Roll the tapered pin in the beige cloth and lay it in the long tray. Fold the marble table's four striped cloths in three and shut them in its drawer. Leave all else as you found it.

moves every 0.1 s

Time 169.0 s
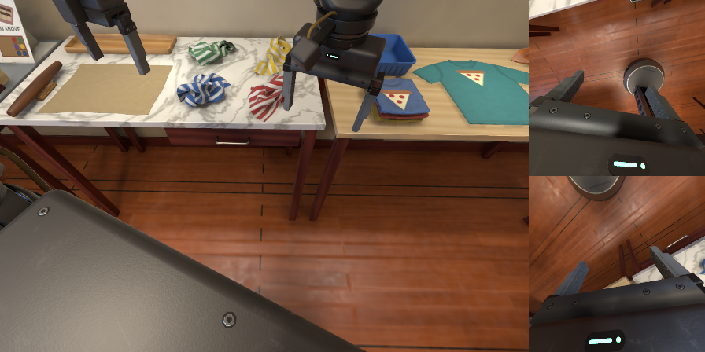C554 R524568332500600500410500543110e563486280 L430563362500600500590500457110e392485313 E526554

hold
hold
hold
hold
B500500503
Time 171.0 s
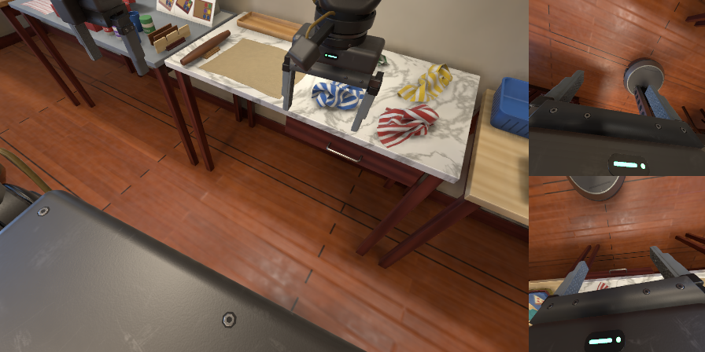C554 R523568332500600500410500543110e564488282 L430563362500600500590500457110e391485312 E526554

B500500586
B500500583
L500500499 B500500583
B500500583
B500500580
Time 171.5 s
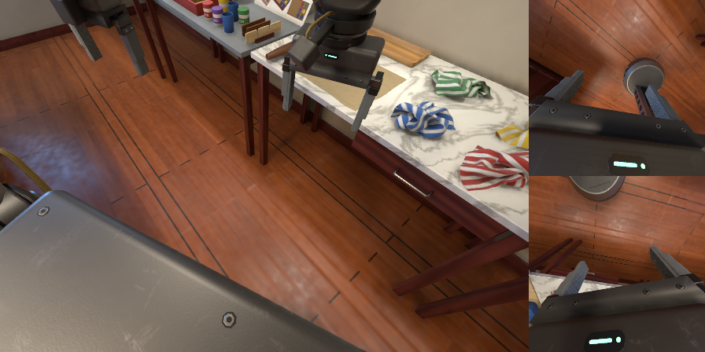C554 R523568332500600500410500543110e564488282 L430563362500600500590500457110e391485312 E526554

B500500576
B500500573
B500500570
L501499500 B500500564
B500500559
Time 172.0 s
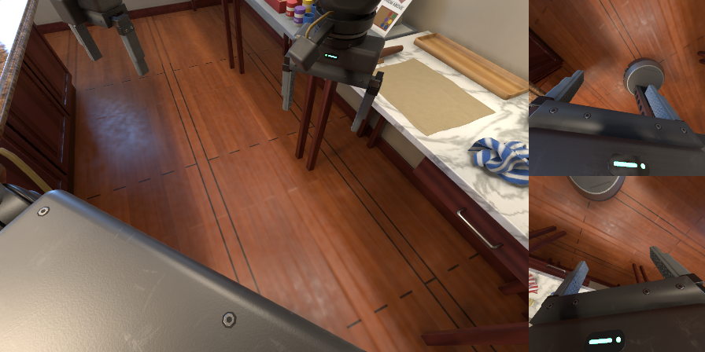C554 R523568332500600500410500543110e564488282 L430563362500600500590500457110e391485313 E526554

B500500552
B500500545
B500500539
L502500500 B500500532
B500500523
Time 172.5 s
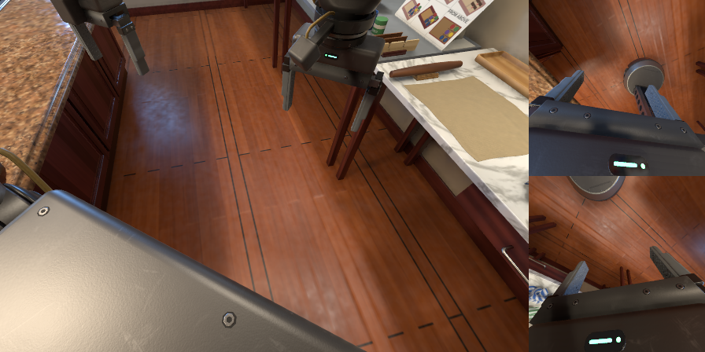C554 R523568332500600500410500543110e564488282 L430563362500600500590499457110e391485313 E526554

R502500500 B500500516
L502499500 B500500508
B502500502
R501500499 B506500500
R501500500 B512500500
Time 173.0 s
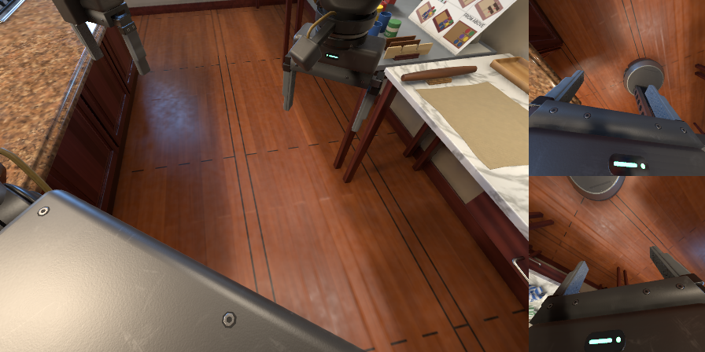C554 R524568332500600500410500543110e564488283 L430562362500600500590500457110e392485314 E526554

B518500500
B525500499
B531500499
B537500500
B542500500
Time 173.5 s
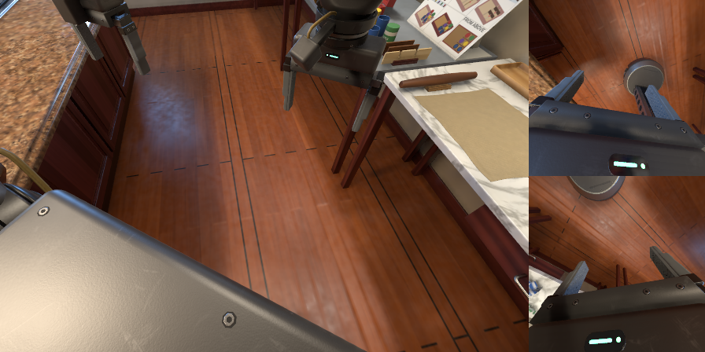C554 R524568332500600500410500543110e564488282 L430562362500600500590500457110e392485313 E526554

B547500500
B552500500
B556500500
B560500500
B563500500
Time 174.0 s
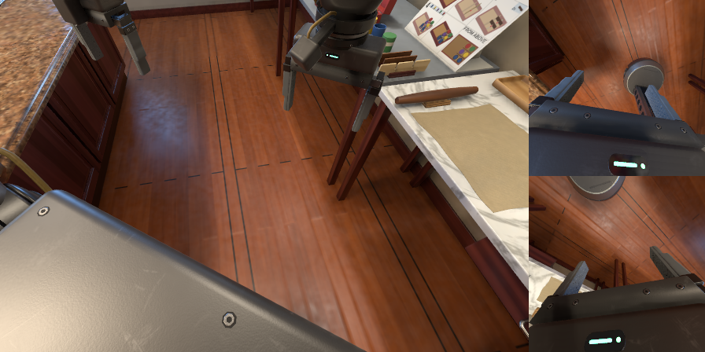C554 R524568332500600500410500543110e564488282 L430563362500600500590500457110e392485313 E526554

B568500500
B569500500
B573500500
B573500500
B574500499
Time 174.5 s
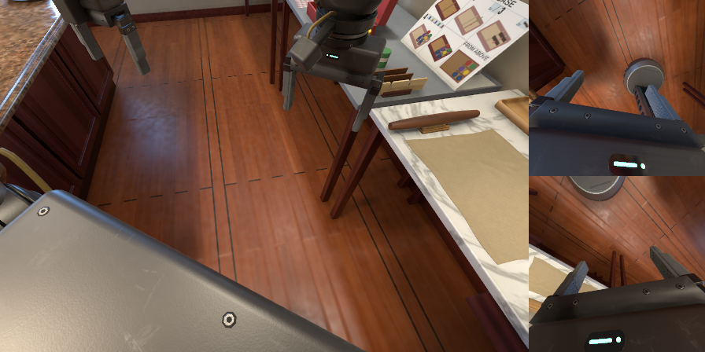C554 R524568332500600500410500543110e564488281 L430563362500600500590500457110e391485313 E526554

B576500499
B575500500
B573500500
B573500500
B572500500
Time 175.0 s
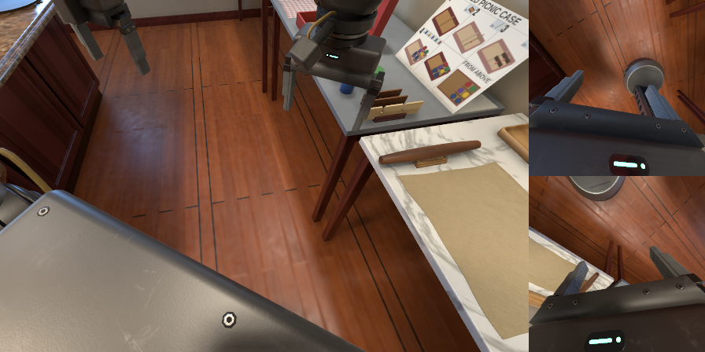C554 R524568332500600500410500543110e564488282 L430563362500600500590500457110e392485313 E526554

B568500500
B566500500
B563500500
B560500500
B556500500
